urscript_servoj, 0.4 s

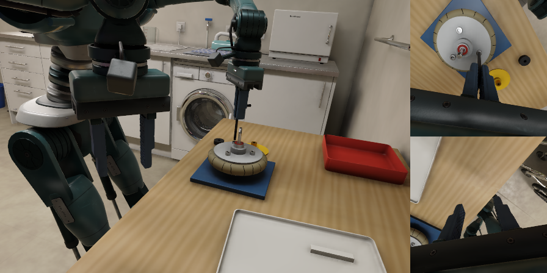R joints 72 96 -77 125 -92 85 -100, 307 -410 182, 0 0 -100, -77 -64 0, 49. L joints 100 4 -111 84 -77 70 103, 442 -42 153, 0 -1 -100, -44 90 0, 5. Torso joints 437. Base. Camera 463 -737 371, -14 91 -38, 98 17 6
servoj([1.2511, 1.6783, -1.3510, 2.1880, -1.6006, 1.4762, -1.7448]) # right
rq_move(142) # right
servoj([1.7370, 0.0681, -1.9448, 1.4697, -1.3512, 1.2281, 1.7919]) # left
rq_move(243) # left
set_torso([0.437])
set_base([0.000, 0.000, 0.0000])

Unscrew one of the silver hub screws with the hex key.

servoj([1.6889, 0.0753, -1.8850, 1.4595, -1.4073, 1.2772, 0.8700]) # left
rq_move(255) # left
set_base([0.000, 0.000, -0.0003])
